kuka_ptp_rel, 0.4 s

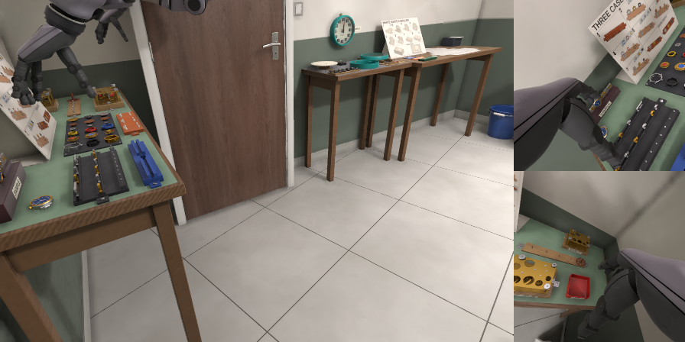R joints 22 22 85 23 -70 -2, 593 -423 1120, 0 0 -100, 100 0 0, 96, tips 15 -12 123, 26 105 124, 5 106 125, -16 106 122, -40 102 103. L joints -16 44 107 32 -51 15, 423 462 1066, 0 0 -100, -100 0 0, 96, tips 15 12 123, 26 -105 124, 5 -106 125, -16 -106 122, -40 -102 103. Torso joints 716. Base. Camera 61 1135 1197, -5 -88 -47, -99 9 -6

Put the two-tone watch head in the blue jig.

L: GRIP(71.8)
L: SET_index({index_x 0.0, index_y 1.0, index_z 0.0})
L: SET_middle({middle_x 0.0, middle_y 61.5, middle_z -46.1})
L: SET_ring({ring_x 5.2, ring_y 66.3, ring_z -45.9})
L: SET_little({little_x 13.2, little_y 65.6, little_z -24.6})
